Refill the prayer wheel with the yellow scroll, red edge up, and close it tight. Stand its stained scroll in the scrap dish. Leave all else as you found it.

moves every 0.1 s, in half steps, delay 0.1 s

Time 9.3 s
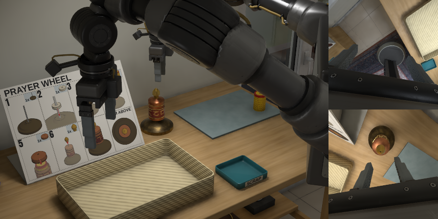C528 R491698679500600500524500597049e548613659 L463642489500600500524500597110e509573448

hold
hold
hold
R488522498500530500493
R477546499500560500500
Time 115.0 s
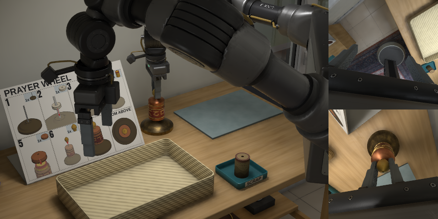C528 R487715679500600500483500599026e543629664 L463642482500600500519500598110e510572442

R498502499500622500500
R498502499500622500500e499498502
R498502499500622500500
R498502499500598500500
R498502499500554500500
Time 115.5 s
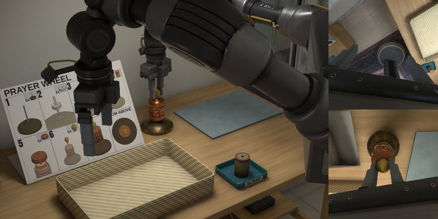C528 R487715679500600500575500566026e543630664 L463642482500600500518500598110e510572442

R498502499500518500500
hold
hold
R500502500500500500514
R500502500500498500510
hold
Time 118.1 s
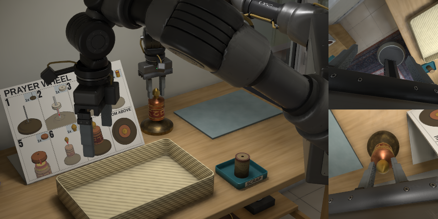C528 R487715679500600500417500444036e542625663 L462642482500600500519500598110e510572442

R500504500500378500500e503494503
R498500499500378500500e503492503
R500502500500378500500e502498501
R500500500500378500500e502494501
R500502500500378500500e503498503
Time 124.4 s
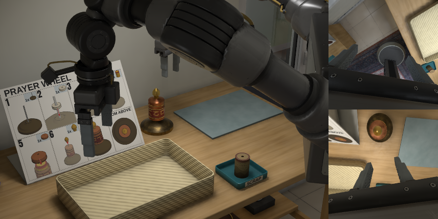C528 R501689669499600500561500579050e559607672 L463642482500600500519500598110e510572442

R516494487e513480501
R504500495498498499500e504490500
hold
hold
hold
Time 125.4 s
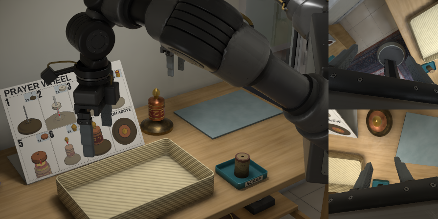C528 R504688666500600500558500582050e563605674 L462642482500600500519500598110e510572442

hold
hold
hold
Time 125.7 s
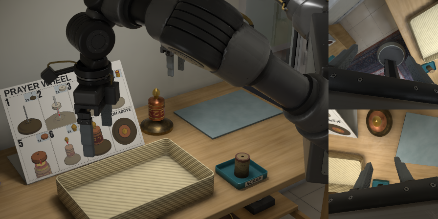C528 R504688666500600500558500582050e563605674 L462642482500600500519500598110e510572442

hold
hold
hold
hold
R500502500
done
